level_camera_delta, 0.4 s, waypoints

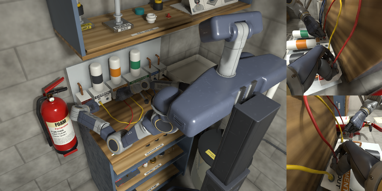R -145 973 1121, -44 68 58, -80 0 -60, 0, tips 18 37 106, 19 53 106, 6 44 65, -10 41 58, -22 40 53. L -315 971 999, -41 69 60, -83 0 -56, 1, tips 18 -34 107, 18 -57 108, 6 -43 65, -10 -41 58, -21 -40 53. Base. Camera 1040, 1 65 76, 100 -1 0

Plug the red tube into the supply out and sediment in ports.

R492496510500500500501t503521486i504482487m500500498r500501499l500501498 L493498511500500500499t502477484i505521485m500499498r499499498l500500499 B500500500
